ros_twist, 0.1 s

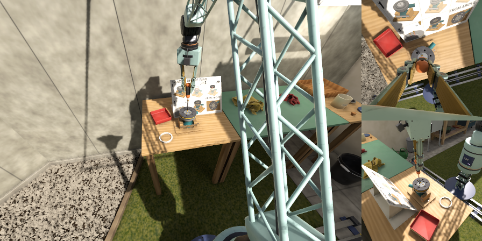R 852 -3 319, 0 0 -100, -44 -90 0, 31. Base. Camera 62 195 778, 73 -14 -67, -19 -98 0

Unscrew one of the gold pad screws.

twist: {linear: {x: -0.009, y: 0.003, z: 0.005}, angular: {x: -0.01, y: -0.01, z: -1.55}}
gripper: {position: 0.022}
cmd_vel: {linear: {x: 0.000, y: 0.000}, angular: {z: 0.00}}
